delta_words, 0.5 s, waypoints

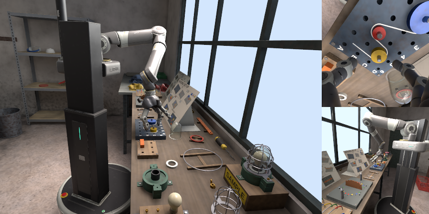R -20 455 1022, 13 99 -8, 65 -2 76, 77, tips 0 -52 175, 30 124 158, 0 48 178, -30 124 157. Base. Camera 531, 2 32 95, 100 -6 0

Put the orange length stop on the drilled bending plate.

R left 14 up 31 near 58 tipaway 1 ccw 16 tipleft 3 close 2t500501500i500500501m500499500r500500500 B501500500
